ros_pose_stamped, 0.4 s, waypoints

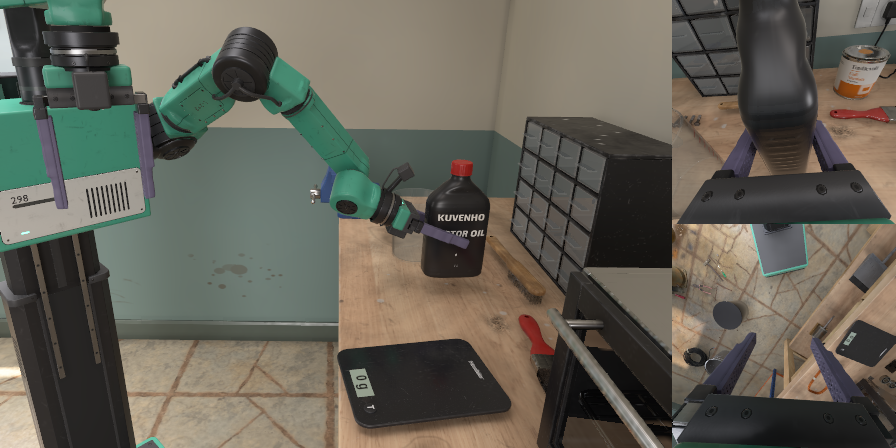R 412 -47 315, 0 0 -100, 29 96 -1, 80. L 510 559 119, 61 70 -38, 75 -66 0, 57. Camera 987 -247 491, -66 66 -36, 70 71 1
right_pose: {position: {x: 0.4125, y: -0.0471, z: 0.3152}, orientation: {x: -0.148, y: -0.989, z: 0.003, w: 0.001}}
right_gripper: {position: 0.0800}
left_pose: {position: {x: 0.5099, y: 0.5589, z: 0.1190}, orientation: {x: -0.757, y: -0.344, z: -0.506, w: 0.230}}
left_gripper: {position: 0.0570}

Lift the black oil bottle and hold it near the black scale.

right_pose: {position: {x: 0.4138, y: -0.0438, z: 0.3156}, orientation: {x: -0.166, y: -0.986, z: -0.002, w: -0.002}}
right_gripper: {position: 0.0600}
left_pose: {position: {x: 0.5108, y: 0.5521, z: 0.1218}, orientation: {x: -0.759, y: -0.331, z: -0.514, w: 0.224}}
left_gripper: {position: 0.0466}
